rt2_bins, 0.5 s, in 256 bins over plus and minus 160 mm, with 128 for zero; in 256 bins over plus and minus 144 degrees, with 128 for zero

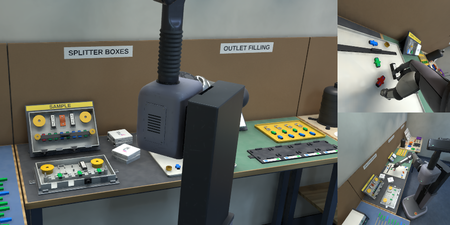R 227 -527 47, 0 0 -100, -14 -99 0, 30, tips 12 10 105, 12 68 105, 5 36 62, -8 34 55. Base. Camera -486 1126 857, 40 -85 -36, -89 -44 6

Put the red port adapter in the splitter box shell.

0 134 127 109 128 128 128 163 128 130 128 128 126 128 128 128 128 128 128 128 128 128 128
